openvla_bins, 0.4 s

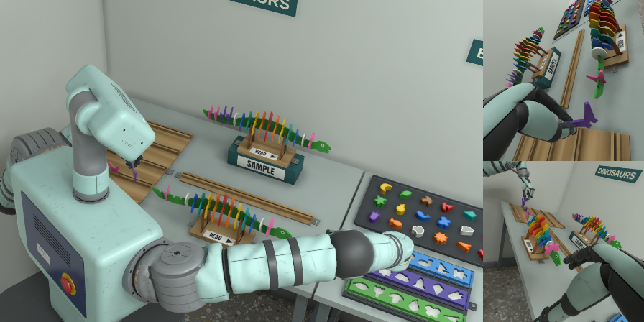R 208 236 1571, -51 64 58, -28 -76 59, 81, tips 13 -10 103, 18 89 104, 3 90 105. L -307 10 1824, -7 76 65, -92 20 -34, 0, tips 12 -33 105, 14 -46 105, 6 -37 56. Base. Camera 1354, 7 -76 -65

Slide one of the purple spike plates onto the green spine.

128 128 128 128 128 128 255 128 128 128 128 128 128 128 128 128 167 127 112 124 174 166 1 128 128 128 128 128 128 128 128 128 128 128 128
